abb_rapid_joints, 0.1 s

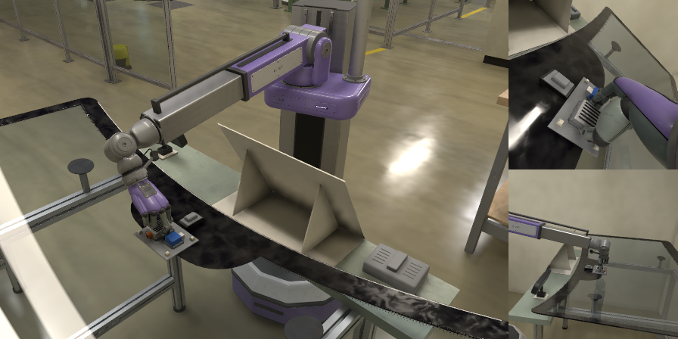R joints 17 83 292 38 -83 -93, 806 -110 67, 1 0 -100, 32 95 1, 38, tips 15 16 122, 23 69 123, 7 69 122, -8 29 64, -17 31 57. Torso joints 702. Base. Camera 1524 491 808, -77 -36 -53, -42 91 1
MoveAbsJ [16.8,82.9,292.5,37.6,-83.1,-93.2], vmax, fine, tool0;
g_MoveTo 37.8;
Set_thumb [15.5,16.3,122.0];
Set_index [23.2,69.2,123.0];
Set_middle [7.4,69.0,122.5];
Set_ring [-7.6,29.0,64.3];
Set_little [-16.8,31.1,56.7];
Set_torso [701.8];
Set_base [0.0,0.0,0.0];

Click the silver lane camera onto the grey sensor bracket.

MoveAbsJ [16.8,83.1,292.0,37.7,-83.4,-93.1], vmax, fine, tool0;
g_MoveTo 23.3;
Set_thumb [17.3,46.5,113.0];
Set_index [21.5,53.5,119.2];
Set_middle [6.1,52.2,116.6];
Set_ring [-7.8,29.3,63.0];
Set_little [-16.3,31.1,57.5];
Set_base [0.2,0.0,0.0];
